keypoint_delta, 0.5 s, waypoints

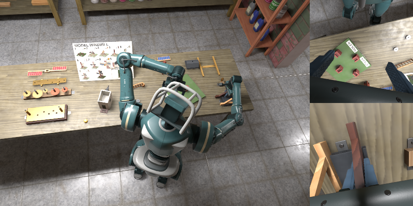R 665 1438 849, 0 100 -1, -16 1 99, 13. L 194 1144 676, 0 100 0, -96 0 28, 110. Base. Camera 1472, 6 88 46, 100 -7 0

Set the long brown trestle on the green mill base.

R461453499490501514498500489 L500500500 B500500500
